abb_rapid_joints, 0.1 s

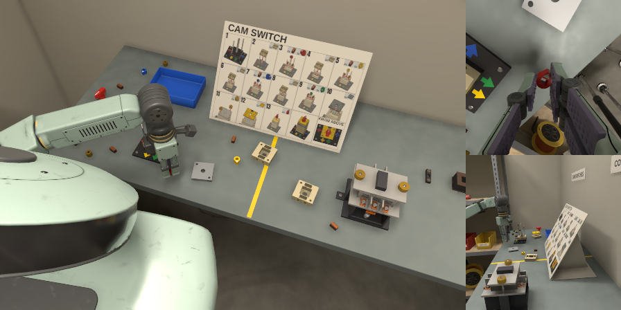R joints -71 98 74 134 73 96 -6, 558 16 58, 1 0 -100, -85 -52 -1, 16. Torso joints 579. Base. Camera 24 -224 885, 59 7 -80, 16 -99 2
MoveAbsJ [-71.1,98.1,74.0,133.8,73.3,95.5,-6.2], vmax, fine, tool0;
g_MoveTo 16.3;
Set_torso [578.9];
Set_base [0.0,0.0,0.0];

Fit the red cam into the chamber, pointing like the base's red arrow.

MoveAbsJ [-71.7,103.8,71.1,130.8,67.3,95.0,-27.1], vmax, fine, tool0;
g_MoveTo 13.7;
